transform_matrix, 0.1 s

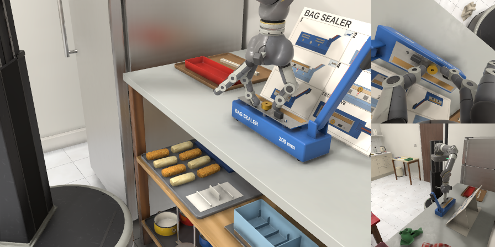R 743 -174 98, 0 0 -100, -91 41 0, 33, tips 0 -29 176, 30 124 158, 0 27 178, -30 124 158. Base. Camera 666 -1195 547, -11 88 -46, 99 12 -1
matrix: -0.406 -0.914 -0.001 0.743 -0.914 0.406 -0.002 -0.174 0.002 0.000 -1.000 0.098; gripper: 0.033; thumb: 0.000 -0.029 0.176; index: 0.030 0.124 0.158; middle: 0.000 0.027 0.178; ring: -0.030 0.124 0.158
base: 0.000 0.000 0.000

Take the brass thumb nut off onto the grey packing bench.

matrix: -0.401 -0.916 -0.001 0.743 -0.916 0.401 -0.002 -0.174 0.003 0.000 -1.000 0.098; gripper: 0.024; thumb: 0.000 -0.024 0.176; index: 0.030 0.125 0.157; middle: 0.000 0.022 0.178; ring: -0.030 0.125 0.157
